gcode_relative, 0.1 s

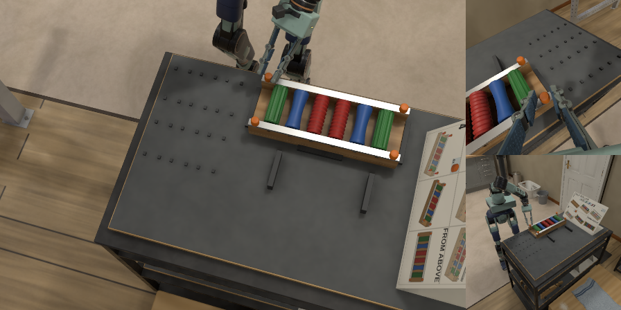R 411 164 109, 69 -17 -71, -23 -97 0, 30. Camera 1131 452 1485, -32 -19 -93, -39 92 -6

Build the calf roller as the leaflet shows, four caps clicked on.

G91 G1 X1.0 Y-0.6 Z15.3 A0.0 B0.0 C0.0 S36.9
